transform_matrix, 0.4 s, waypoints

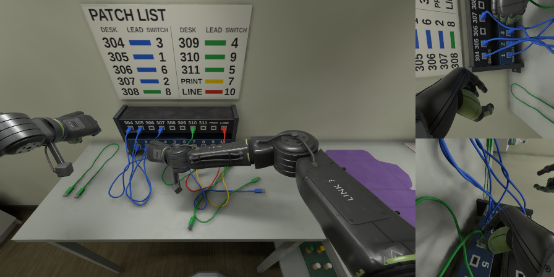R 550 187 883, 82 1 -58, -1 100 0, 0, tips 17 37 124, 16 53 126, 6 44 65, -10 41 59, -21 40 53. L 494 407 1012, 44 55 -71, -78 62 0, 16, tips 15 -25 124, 15 -68 125, 6 -44 74, -10 -40 66, -22 -39 59. Base. Head 0 42. Camera 102 3 1353, 75 0 -66, 0 -100 0
right matrix: -0.576 -0.013 0.818 0.550 -0.006 1.000 0.012 0.187 -0.818 0.001 -0.576 0.883; gripper: 0.000; thumb: 0.017 0.037 0.124; index: 0.016 0.053 0.126; middle: 0.006 0.044 0.065; ring: -0.010 0.041 0.059; little: -0.021 0.040 0.053
left matrix: -0.441 -0.781 0.443 0.494 -0.556 0.625 0.548 0.407 -0.704 -0.005 -0.710 1.012; gripper: 0.016; thumb: 0.015 -0.025 0.124; index: 0.015 -0.068 0.125; middle: 0.006 -0.044 0.074; ring: -0.010 -0.040 0.066; little: -0.022 -0.039 0.059
base: 0.000 0.000 0.000
head: 0.000 0.726

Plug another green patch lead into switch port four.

right matrix: -0.568 -0.005 0.823 0.564 -0.003 1.000 0.004 0.183 -0.823 0.000 -0.568 0.885; thumb: 0.019 0.065 0.112; index: 0.022 0.025 0.111; middle: 0.006 0.044 0.066; ring: -0.010 0.041 0.058; little: -0.021 0.041 0.054
left matrix: -0.443 -0.781 0.441 0.495 -0.556 0.625 0.548 0.407 -0.703 -0.003 -0.711 1.011; middle: 0.006 -0.044 0.073; little: -0.021 -0.039 0.059
